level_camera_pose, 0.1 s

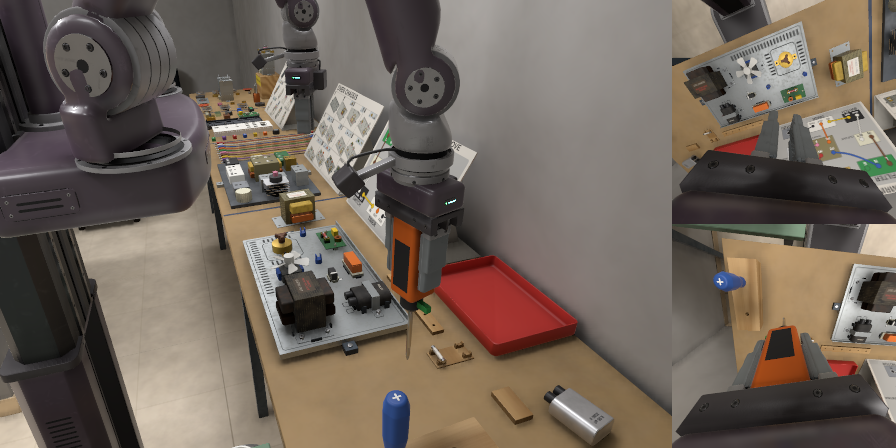R 86 311 491, -1 100 1, -56 -2 83, 46. L -71 264 991, 0 100 0, 19 0 98, 19. Base. Camera 568, -1 45 89, 100 3 0
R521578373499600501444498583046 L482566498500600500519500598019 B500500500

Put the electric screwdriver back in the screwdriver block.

R527579361500600500455500589036
